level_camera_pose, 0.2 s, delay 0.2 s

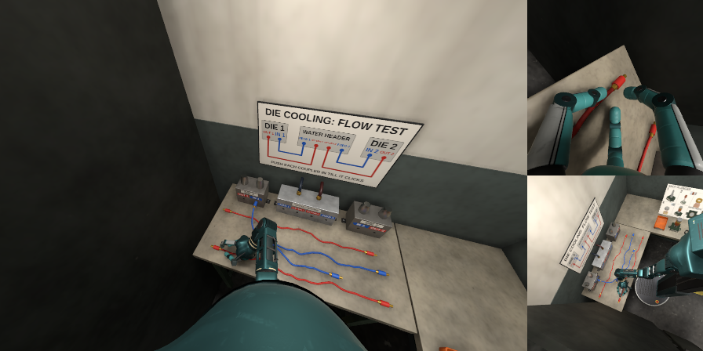R -167 815 305, -81 56 18, -8 -41 91, 30, tips 0 -23 152, 20 12 152, -20 12 152. Base. Camera 852, 0 73 68, 100 0 0
R458704326419556518492459591030t500500500i500500500m500500500 B500500500

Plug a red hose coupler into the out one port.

R452707328421559518491460591030t500499500
